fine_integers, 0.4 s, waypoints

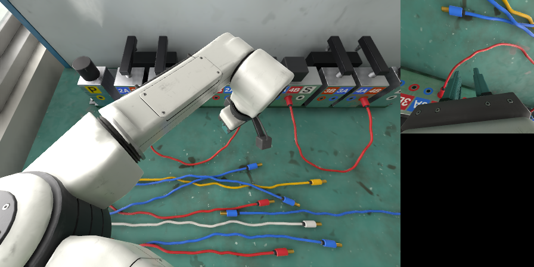R 714 101 98, 12 3 -99, -55 84 -4, 30. Base. Head 0 67. Camera 500 195 542, 39 0 -92, 0 -100 0
71382,10109,9823,-8616,28874,-42,3029,0,0,0,-11,11706

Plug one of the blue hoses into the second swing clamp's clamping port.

65574,23584,8590,-14480,27183,535,3028,-6,2,4,-13,11705
